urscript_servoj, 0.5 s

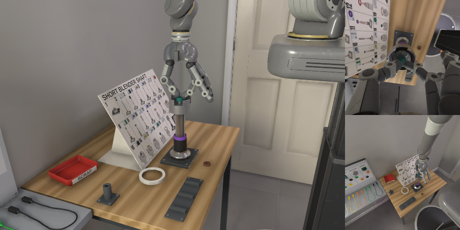R joints -39 31 -38 134 -127 -32 -33, 440 30 1039, 1 1 -100, -100 -10 -1, 3, tips 0 -13 172, 30 98 175, 0 13 175, -30 105 172. Torso joints 949. Base. Camera 142 885 1326, 33 -86 -38, -94 -35 -1
servoj([-0.6864, 0.5461, -0.6686, 2.3315, -2.2183, -0.5591, -0.5802])
rq_move(249)
set_thumb([0.000, -0.013, 0.172])
set_index([0.030, 0.098, 0.175])
set_middle([0.000, 0.013, 0.175])
set_ring([-0.030, 0.105, 0.172])
set_torso([0.949])
set_base([0.000, 0.000, 0.0000])

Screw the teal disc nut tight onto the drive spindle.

servoj([-0.8279, 0.6504, -0.8254, 2.3227, -1.9892, -0.6614, 0.3507])
rq_move(255)
set_thumb([0.000, 0.009, 0.161])
set_index([0.030, 0.096, 0.176])
set_middle([0.000, -0.026, 0.151])
set_ring([-0.030, 0.110, 0.170])
set_torso([0.948])
